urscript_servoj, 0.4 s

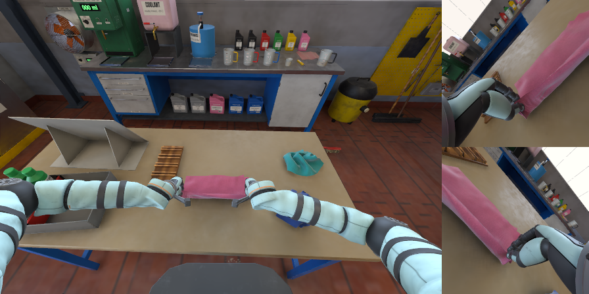R joints 33 36 -62 111 38 -96 103, 409 -107 894, 0 0 -100, 100 -1 0, 0, tips 15 38 103, 18 47 106, 6 39 102. L joints 51 53 -84 114 39 -78 115, 414 163 894, 0 0 -100, -100 2 0, 0, tips 17 -38 102, 19 -49 106, 6 -42 103. Torso joints 372. Base. Head 0 45. Camera 86 0 1504, 69 0 -72, 0 -100 0
servoj([0.5812, 0.6364, -1.0756, 1.9401, 0.6652, -1.6682, 1.7996]) # right
rq_move(255) # right
set_thumb([0.015, 0.038, 0.103]) # right
set_index([0.018, 0.047, 0.106]) # right
set_middle([0.006, 0.039, 0.102]) # right
servoj([0.8911, 0.9170, -1.4721, 1.9938, 0.6736, -1.3676, 2.0006]) # left
rq_move(255) # left
set_thumb([0.017, -0.038, 0.102]) # left
set_index([0.019, -0.049, 0.106]) # left
set_middle([0.006, -0.042, 0.103]) # left
set_torso([0.372])
set_base([0.000, 0.000, 0.0000])
set_head([0.0015, 0.7848])

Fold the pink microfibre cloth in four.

servoj([0.5079, 0.6403, -1.1016, 2.0006, 0.6010, -1.7007, 1.8390]) # right
set_thumb([0.018, 0.068, 0.083]) # right
set_index([0.016, 0.021, 0.091]) # right
set_middle([0.004, 0.034, 0.099]) # right
servoj([0.8257, 0.9235, -1.4905, 2.0591, 0.6079, -1.4270, 2.0642]) # left
set_thumb([0.018, -0.068, 0.083]) # left
set_index([0.016, -0.021, 0.091]) # left
set_middle([0.005, -0.035, 0.099]) # left
set_torso([0.371])
set_base([0.000, 0.000, -0.0004])
